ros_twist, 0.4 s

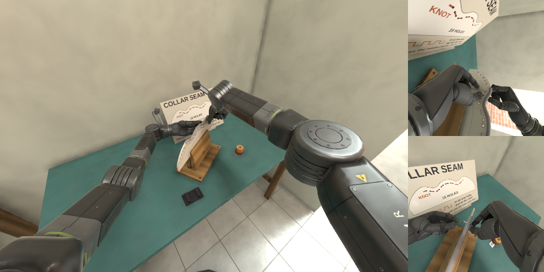R 679 141 189, 2 34 -94, 98 -20 -5, 0, tips 15 38 125, 16 53 126, 7 44 74, -10 40 66, -21 39 60. L 682 202 168, -2 -93 37, -84 22 50, 1, tips 15 -35 124, 16 -58 126, 6 -44 75, -10 -40 66, -21 -39 59. Base. Head 14 35. Camera 124 24 578, 73 20 -65, 25 -97 -2

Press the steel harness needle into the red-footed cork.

right_twist: {linear: {x: -0.003, y: -0.010, z: -0.001}, angular: {x: 0.00, y: 0.00, z: 0.00}}
right_gripper: {position: 0.000}
right_thumb: {thumb_x: -0.001, thumb_y: 0.010, thumb_z: -0.002}
right_index: {index_x: -0.001, index_y: -0.003, index_z: -0.001}
right_middle: {middle_x: 0.000, middle_y: 0.000, middle_z: -0.007}
right_ring: {ring_x: 0.000, ring_y: 0.000, ring_z: -0.007}
right_little: {little_x: -0.001, little_y: 0.000, little_z: -0.006}
left_twist: {linear: {x: 0.001, y: 0.003, z: 0.001}, angular: {x: 0.00, y: -0.01, z: 0.00}}
left_gripper: {position: 0.001}
left_thumb: {thumb_x: 0.000, thumb_y: 0.000, thumb_z: 0.000}
left_index: {index_x: 0.000, index_y: 0.000, index_z: 0.000}
left_middle: {middle_x: 0.000, middle_y: 0.000, middle_z: 0.000}
left_ring: {ring_x: 0.000, ring_y: 0.000, ring_z: 0.000}
left_little: {little_x: 0.000, little_y: 0.000, little_z: 0.000}
cmd_vel: {linear: {x: 0.000, y: 0.000}, angular: {z: 0.000}}
head: {pan: 0.00, tilt: 0.00}
